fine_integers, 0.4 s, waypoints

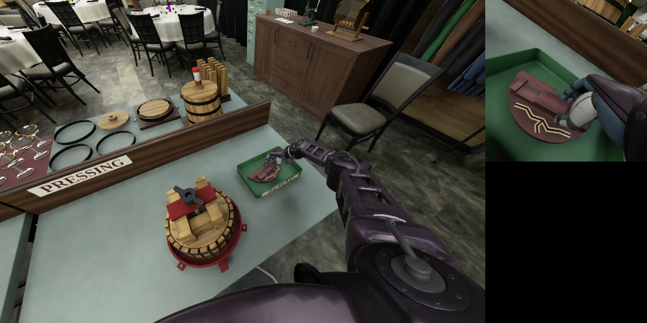R 560 -279 795, -13 25 -96, 88 47 0, 27, tips 12 18 104, 19 57 105, 5 57 105, -8 36 47, -18 35 43. Base. Head -14 52. Camera 124 -21 1447, 60 -15 -78, -25 -97 0
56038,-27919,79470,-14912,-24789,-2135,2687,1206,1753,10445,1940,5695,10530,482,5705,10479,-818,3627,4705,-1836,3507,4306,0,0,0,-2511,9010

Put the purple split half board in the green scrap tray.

56006,-27952,79431,-14868,-24864,-2150,4612,1206,557,10360,1941,7145,10530,477,7152,10490,-818,3427,4905,-1736,3307,4506,-15,25,1,-2506,9008
